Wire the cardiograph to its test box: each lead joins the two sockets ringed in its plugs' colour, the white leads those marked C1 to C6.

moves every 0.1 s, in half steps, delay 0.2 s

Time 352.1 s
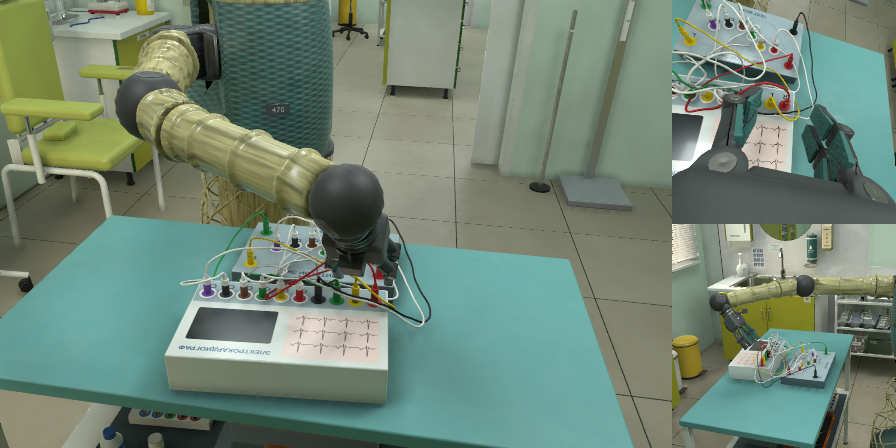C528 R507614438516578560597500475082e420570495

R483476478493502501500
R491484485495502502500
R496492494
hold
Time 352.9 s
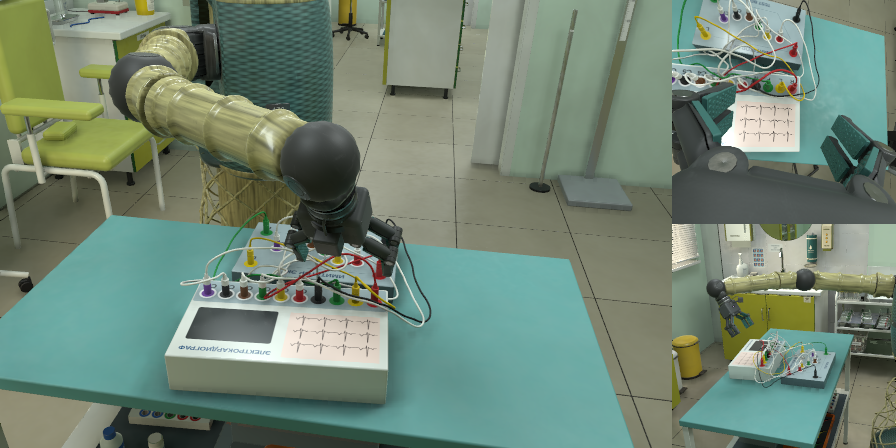C528 R502607431516583554596500471112e419566496

hold
hold
hold
hold
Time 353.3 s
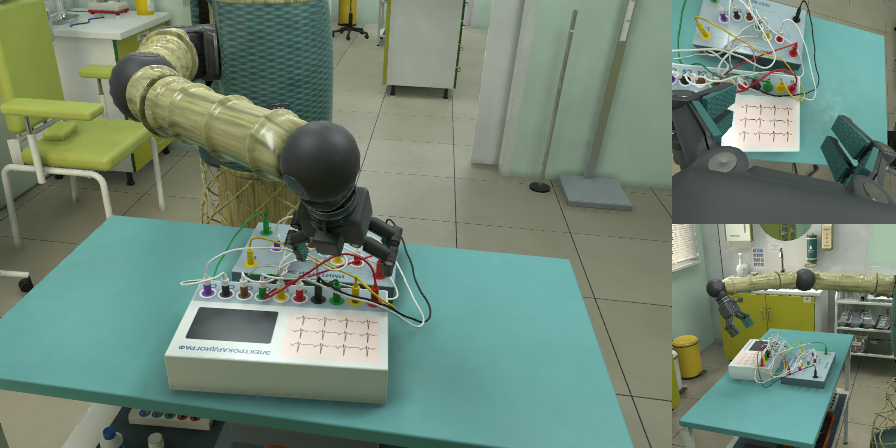C528 R502607432516583554596500471112e419566496

hold
hold
hold
hold
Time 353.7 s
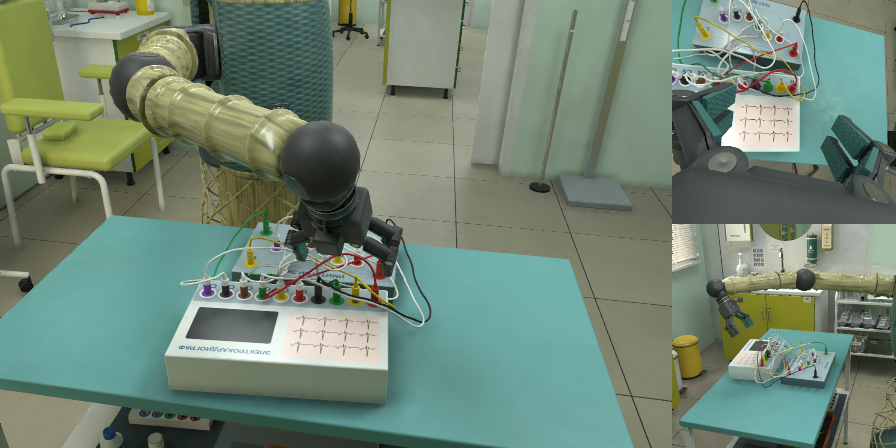C528 R502607432516583554596500471112e419566496

done
